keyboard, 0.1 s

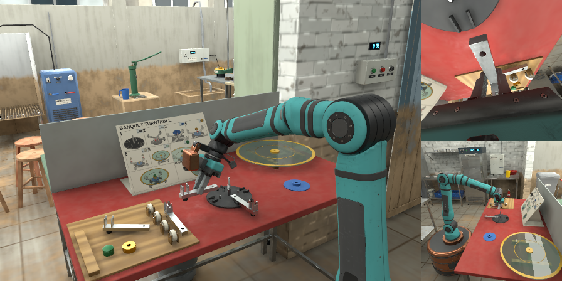R -60 537 1106, -44 86 -26, 50 0 -87, 21. Camera 626, -1 30 95, 100 3 0

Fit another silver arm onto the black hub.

> d5 f11 w8 x13
